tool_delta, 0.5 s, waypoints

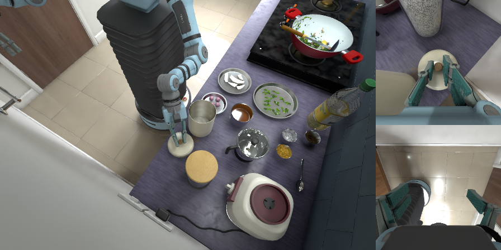R -819 559 671, 0 100 0, -87 0 50, 120. L -32 661 265, 16 79 -59, -97 0 -26, 20. Camera 715, 0 89 45, 100 0 0

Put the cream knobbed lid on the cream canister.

R500500500 L523502477500500500492
